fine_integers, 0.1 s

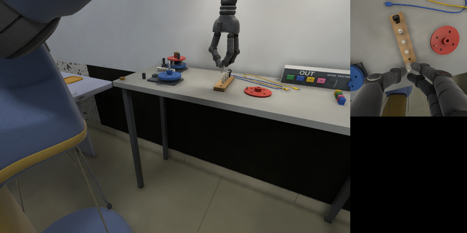R 737 -221 974, 0 1 -100, -8 -100 -1, 3, tips 0 -15 176, 15 14 178, -15 7 177. Base. Camera 34 -637 1152, 62 62 -48, 70 -71 -2
73725,-22105,97405,-31291,1192,37,328,0,-1536,17614,1517,1407,17780,-1517,677,17735,0,0,0

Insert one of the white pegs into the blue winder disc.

73291,-20773,100271,-31413,144,-23,0,0,-530,17159,1517,566,17436,-1517,128,17446,3,-1,1
